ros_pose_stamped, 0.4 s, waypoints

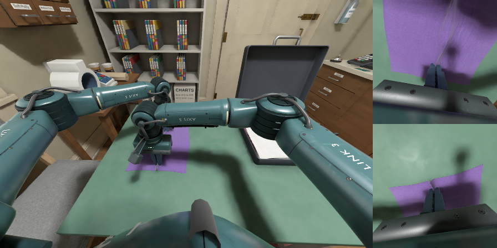R 366 138 13, -1 0 -100, -4 100 0, 2. L 544 146 14, 0 0 -100, -5 100 0, 2. Base. Head 6 40. Camera 113 8 416, 76 8 -64, 10 -100 0
right_pose: {position: {x: 0.3664, y: 0.1377, z: 0.0134}, orientation: {x: 0.018, y: -1.000, z: -0.001, w: 0.005}}
right_gripper: {position: 0.0023}
left_pose: {position: {x: 0.5438, y: 0.1458, z: 0.0135}, orientation: {x: 0.026, y: -1.000, z: 0.002, w: 0.000}}
left_gripper: {position: 0.0023}
base: {forward: 0.0000, left: 0.0000, turn_left: 0.000}
head: {pan: 0.098, tilt: 0.701}

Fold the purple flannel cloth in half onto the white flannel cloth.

right_pose: {position: {x: 0.3659, y: 0.1376, z: 0.0169}, orientation: {x: 0.018, y: -1.000, z: 0.000, w: 0.008}}
right_gripper: {position: 0.0028}
left_pose: {position: {x: 0.5447, y: 0.1468, z: 0.0170}, orientation: {x: 0.026, y: -1.000, z: 0.002, w: 0.001}}
left_gripper: {position: 0.0014}
base: {forward: 0.0000, left: -0.0001, turn_left: 0.000}
